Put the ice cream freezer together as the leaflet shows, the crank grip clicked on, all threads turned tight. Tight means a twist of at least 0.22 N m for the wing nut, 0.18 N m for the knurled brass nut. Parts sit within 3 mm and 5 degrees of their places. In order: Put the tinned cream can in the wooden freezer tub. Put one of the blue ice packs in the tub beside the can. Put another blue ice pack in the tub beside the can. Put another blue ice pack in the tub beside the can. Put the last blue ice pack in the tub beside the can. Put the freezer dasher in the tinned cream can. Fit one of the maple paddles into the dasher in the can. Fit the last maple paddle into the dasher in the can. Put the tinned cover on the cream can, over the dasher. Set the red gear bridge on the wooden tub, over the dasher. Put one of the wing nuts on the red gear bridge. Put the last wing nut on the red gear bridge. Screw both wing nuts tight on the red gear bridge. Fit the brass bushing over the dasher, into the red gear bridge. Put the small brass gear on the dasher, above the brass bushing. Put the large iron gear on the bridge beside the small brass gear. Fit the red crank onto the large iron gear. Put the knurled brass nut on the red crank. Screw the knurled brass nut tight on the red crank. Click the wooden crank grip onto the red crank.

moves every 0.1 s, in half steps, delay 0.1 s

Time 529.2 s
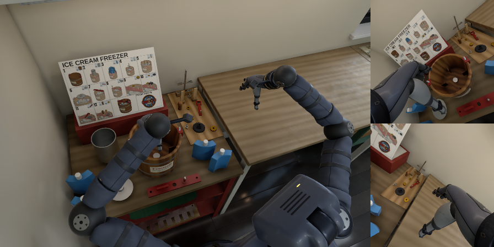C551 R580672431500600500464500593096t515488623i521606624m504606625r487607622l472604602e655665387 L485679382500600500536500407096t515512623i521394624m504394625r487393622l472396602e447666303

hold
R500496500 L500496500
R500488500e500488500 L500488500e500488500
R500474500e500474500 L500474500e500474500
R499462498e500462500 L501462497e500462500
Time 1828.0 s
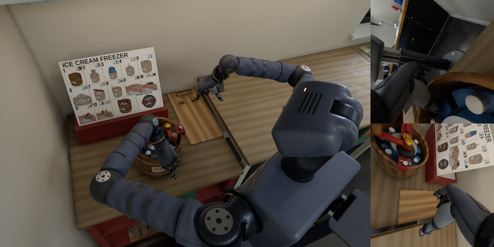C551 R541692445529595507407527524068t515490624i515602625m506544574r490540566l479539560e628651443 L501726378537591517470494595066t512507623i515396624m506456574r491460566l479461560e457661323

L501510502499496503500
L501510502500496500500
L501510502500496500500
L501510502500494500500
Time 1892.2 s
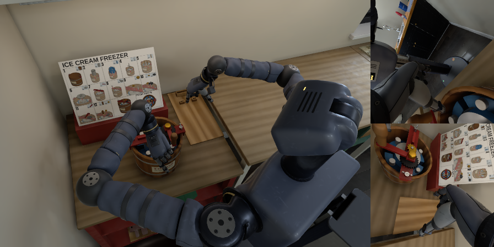C551 R524693441528595511404528509068t515490624i515602625m506544574r490540566l479539560e610653443 L490700372533593514472495596069t515510623i515396624m506456574r491460566l479461560e452647315

R421506472501484502500 L438456485497490505500e491470473
R428510474501490502500 L439466487495480510500e494474475
R439514476 L437474488492472513500
R452516482 L435476490491468516500
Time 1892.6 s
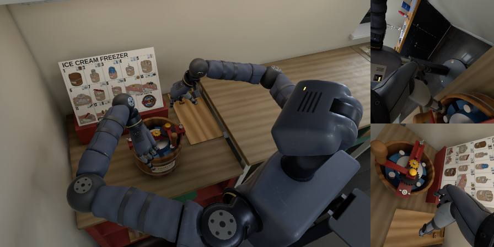C551 R508694435527595514404527499068t515490624i515602625m506544574r490540566l479539560e594653440 L476691369527595515462496593069t515510623i515396624m506456574r491460566l479461560e450642309

R473512490 L434480491491466516500e497476480
L435482490492468515500e499468484
L442482492494470515500e499472485
L454484494494476513500e501480491
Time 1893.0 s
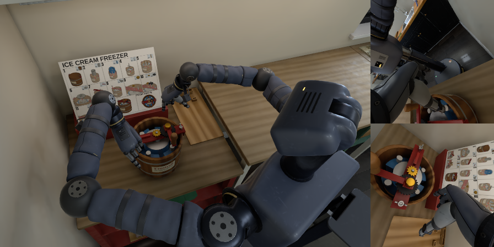C551 R503696433527595514404527499068t515490624i515602625m506544574r490540566l479539560e591654439 L462687367513598514442496581069t515510623i515396624m506456574r491460566l479461560e450636306

Re501490502 L473492496496486508500
L491498499
hold
hold
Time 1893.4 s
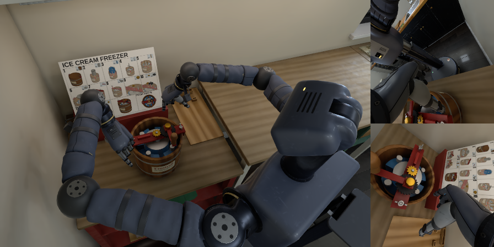C551 R503696433527595514404527499068t515490624i515602625m506544574r490540566l479539560e591653439 L456686366507599513435495575069t515510623i515396624m506456574r491460566l479461560e450635305

hold
hold
hold
hold
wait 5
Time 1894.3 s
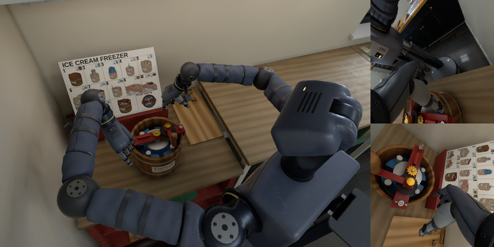C551 R503696433527595514404527499068t515490624i515602625m506544574r490540566l479539560e591653439 L456686366507599513435495576069t515510623i515396624m506456574r491460566l479461560e450635305

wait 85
R522494503500502500500
R549488509500506500500
R574482513500510500500
R587480515500512500500
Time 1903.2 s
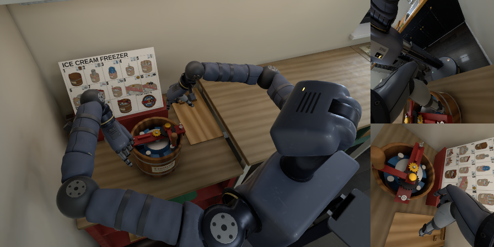C551 R510695434527595513404527502068t515490624i515602625m506544574r490540566l479539560e596653441 L456686366507599513435495576069t515510623i515396624m506456574r491460566l479461560e450635305

R592478515499514498500
R592480515499514498500
R590480516499512498500
R587480515499512498500
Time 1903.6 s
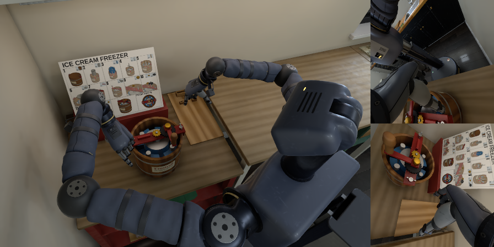C551 R532690438529595510405527513068t515490624i515602625m506544574r490540566l479539560e619651444 L456686366507599513435495576069t515510623i515396624m506456574r491460566l479461560e450635305

R572482512499510498500
R551488508500508500500
R527494504
R509498501
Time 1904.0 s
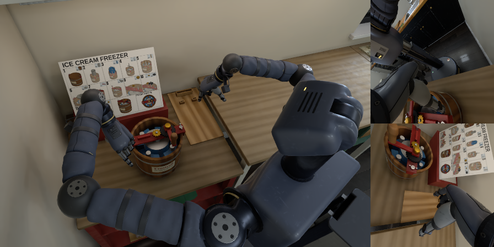C551 R544687440529595509405527518068t515490624i515602625m506544574r490540566l479539560e630650443 L457686366507599513435495576069t515510623i515396624m506456574r491460566l479461560e450635305

R500500500499500498500
hold
hold
hold
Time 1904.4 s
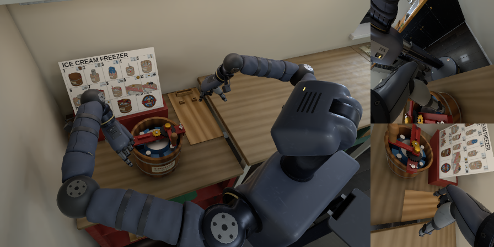C551 R544687440530595508406528518068t515490624i515602625m506544574r490540566l479539560e630650443 L456686366507599513435495576069t515510623i515396624m506456574r491460566l479461560e450635305

hold
hold
hold
hold
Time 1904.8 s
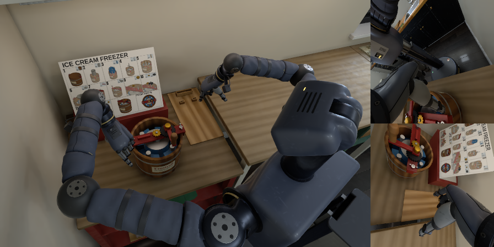C551 R544687440530595508406528518068t515490624i515602625m506544574r490540566l479539560e630650443 L456686366507599513435495576069t515510623i515396624m506456574r491460566l479461560e450635305

hold
hold
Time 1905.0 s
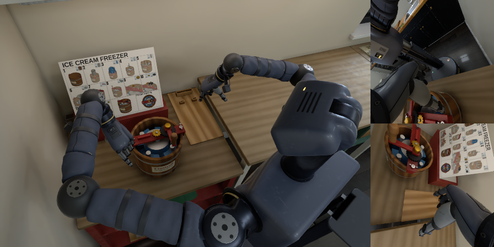C551 R544687440530595508406528518068t515490624i515602625m506544574r490540566l479539560e630650443 L457686366507599513435495576069t515510623i515396624m506456574r491460566l479461560e450635305

hold
hold
hold
hold
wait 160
done
